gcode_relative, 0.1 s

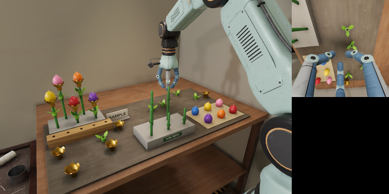R 455 -290 141, -1 0 -100, 52 -85 -1, 30, tips 0 -23 147, 20 12 147, -19 11 147. Base. Camera 31 407 452, 57 -71 -41, -79 -62 -2

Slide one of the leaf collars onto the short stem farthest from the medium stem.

G91 G1 X11.7 Y-9.4 Z-14.9 A0.0 B-0.2 C-2.1 S29.9
